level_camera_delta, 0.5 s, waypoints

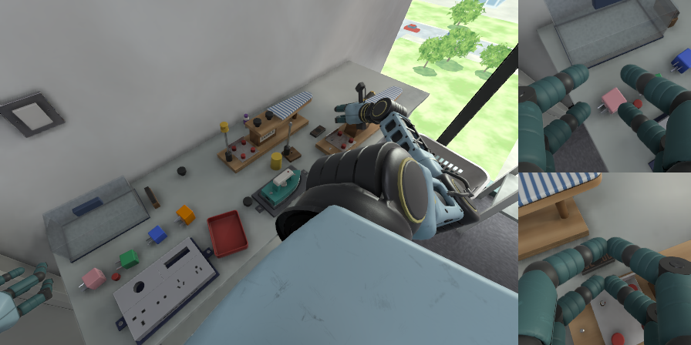R 297 514 683, -26 57 78, 95 -1 32, 0, tips 19 -5 130, 19 9 130, -19 6 130, -19 -7 130. L -451 484 112, -16 66 74, 98 0 22, 24, tips 19 20 131, 19 -20 131, -19 -20 131, -19 20 131. Base. Head -57 52. Camera 1470, 0 79 62, 100 0 0

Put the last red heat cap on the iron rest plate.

R500499500500500500500t500501499i500497498m500497499r500503499 L555625554491456497501i500500500m500500500r500500500 B500500500
